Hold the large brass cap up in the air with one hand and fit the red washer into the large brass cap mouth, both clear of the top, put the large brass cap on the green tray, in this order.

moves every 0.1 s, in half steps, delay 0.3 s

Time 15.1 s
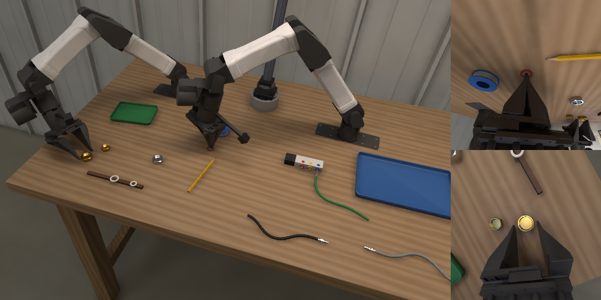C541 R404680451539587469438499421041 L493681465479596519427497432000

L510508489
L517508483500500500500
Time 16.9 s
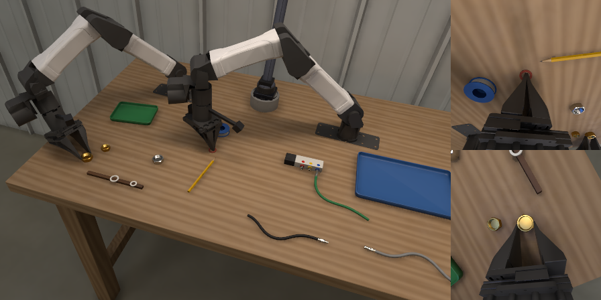C541 R404681451538587468438498421029 L495682463498600496426496433004

hold
R508476503 L503480501499502498500
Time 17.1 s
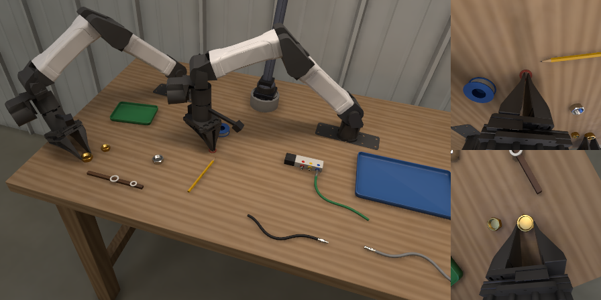C541 R404681451538587468438498421029 L495682463499600496426496433004

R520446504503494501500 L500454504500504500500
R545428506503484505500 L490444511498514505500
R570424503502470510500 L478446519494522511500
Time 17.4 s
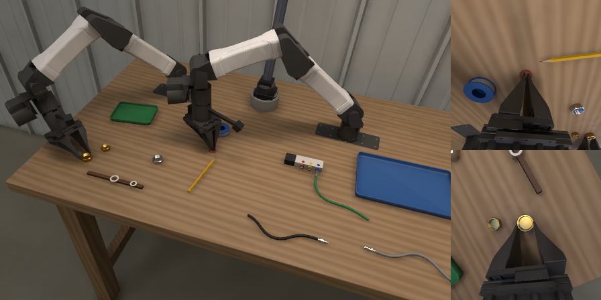C541 R404681451538587468438499421029 L495682463499600496426496433004

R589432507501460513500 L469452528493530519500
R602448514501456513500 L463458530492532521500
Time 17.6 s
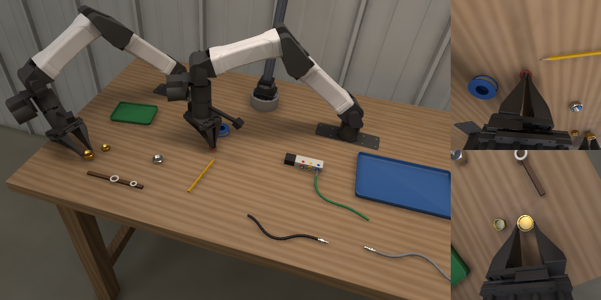C541 R406677451540587471440501420029 L495678463499600496425497434004

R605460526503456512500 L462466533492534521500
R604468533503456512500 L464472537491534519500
